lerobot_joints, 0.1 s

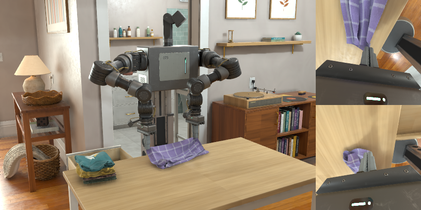R joints 87 51 -114 113 -65 -13 54, 441 -345 887, 4 1 -100, -99 -11 -4, 1. L joints 86 -7 -112 99 -70 -9 112, 403 -26 886, 3 0 -100, -99 -11 -3, 2. Torso joints 807. Base. Camera 1903 -1036 1445, -87 45 -21, 46 89 -1
{"right_j1.pos": 87.2, "right_j2.pos": 50.7, "right_j3.pos": -113.6, "right_j4.pos": 113.2, "right_j5.pos": -65.4, "right_j6.pos": -13.0, "right_j7.pos": 53.6, "right_grip.pos": 1, "left_j1.pos": 86.4, "left_j2.pos": -7.1, "left_j3.pos": -112.1, "left_j4.pos": 98.8, "left_j5.pos": -69.7, "left_j6.pos": -8.7, "left_j7.pos": 111.9, "left_grip.pos": 2, "t1.pos": 806.9, "forward.pos": 0.0, "left.pos": 0.0, "turn_left.pos": 0.0}

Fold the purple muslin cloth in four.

{"right_j1.pos": 87.8, "right_j2.pos": 50.9, "right_j3.pos": -113.4, "right_j4.pos": 113.3, "right_j5.pos": -66.1, "right_j6.pos": -12.4, "right_j7.pos": 53.7, "right_grip.pos": 0, "left_j1.pos": 86.9, "left_j2.pos": -7.0, "left_j3.pos": -111.7, "left_j4.pos": 98.9, "left_j5.pos": -70.1, "left_j6.pos": -8.1, "left_j7.pos": 111.9, "left_grip.pos": 0, "t1.pos": 806.8, "forward.pos": 0.0, "left.pos": 0.0, "turn_left.pos": 0.0}
